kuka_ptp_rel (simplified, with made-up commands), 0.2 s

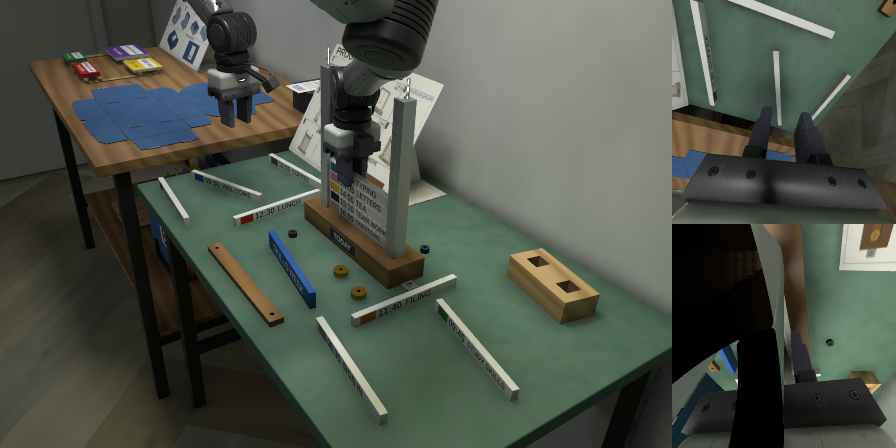R joints 59 2 -107 63 68 -62 -19, 476 34 858, 0 -1 -100, 100 0 0, 20. L joints 69 54 -120 111 56 -56 -7, 358 297 915, -2 4 -100, -98 -19 1, 30. Torso joints 541. Camera -94 -813 1337, 46 73 -50, 85 -53 1

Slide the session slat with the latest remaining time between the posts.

R: GRIP(30.3)
L: PTP_REL {A1 -4.52, A2 -4.76, A3 3.67, A4 -4.63, A5 1.09, A6 -4.31, A7 16.49}
